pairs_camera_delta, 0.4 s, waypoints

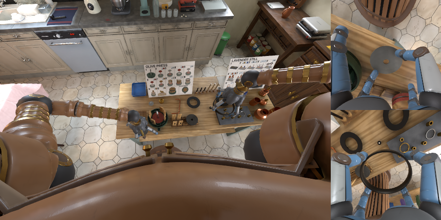R 418 -34 811, 0 42 91, 37 84 -39, 140, tips 0 -79 180, 79 0 179, 0 80 179, -80 0 179. L -196 159 945, 0 42 91, -28 87 -41, 78, tips 0 49 179, 130 0 170, 0 -48 178, -127 0 171. Base. Camera 1743, 0 -42 -91

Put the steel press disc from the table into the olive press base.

R: position x=+0 y=+0 z=-1 rotation rx=+0.0 ry=+0.1 rz=+0.0 grip=-15 thumb thumb_x=-1 thumb_y=+18 thumb_z=-1 index index_x=-33 index_y=+3 index_z=-4 middle middle_x=-2 middle_y=-37 middle_z=-4 ring ring_x=+38 ring_y=+5 ring_z=-5 | L: position x=+0 y=-13 z=-27 rotation rx=+0.0 ry=-0.1 rz=-0.1 grip=-15 thumb thumb_x=+0 thumb_y=-14 thumb_z=-5 index index_x=-13 index_y=+0 index_z=+6 middle middle_x=+0 middle_y=+20 middle_z=-7 ring ring_x=+11 ring_y=+0 ring_z=+6 | base forward=+0 left=+0 turn_left=+0.0
